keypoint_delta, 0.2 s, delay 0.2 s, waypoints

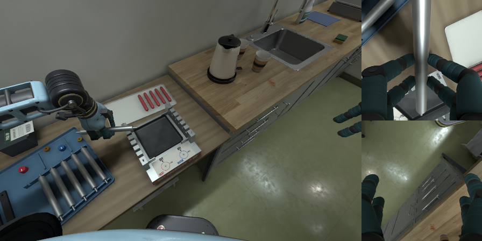R 408 275 169, 1 100 0, -96 1 29, 112, tips 19 -66 131, 19 66 131, -19 66 131, -19 -66 131. L -256 459 296, -3 98 18, -10 -18 98, 12, tips 19 13 130, 19 -15 131, -19 -15 131, -19 14 130. Base. Camera 1347, 0 81 59, 100 0 0

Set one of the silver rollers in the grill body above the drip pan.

R501500500499502500499500497r500500500 L594498569485502482494498510t500470481i500543467m500544465r500459469 B500500500
